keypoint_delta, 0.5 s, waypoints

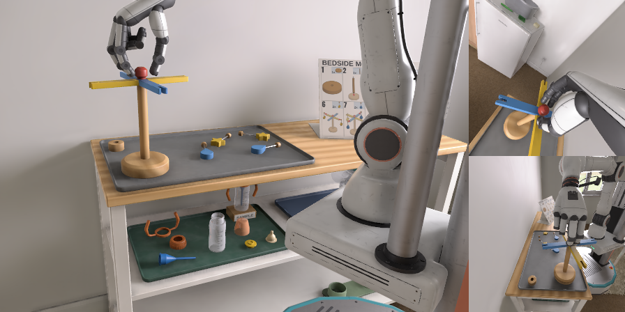R -221 153 961, 0 100 1, -94 1 -35, 36, tips 21 38 177, 34 95 178, 8 95 177, -14 57 94, -30 55 85. Camera 431, 1 36 93, 100 -4 0

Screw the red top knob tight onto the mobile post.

R500501502469500517532499475t500505500i499494500m501496500r500500500l501500499
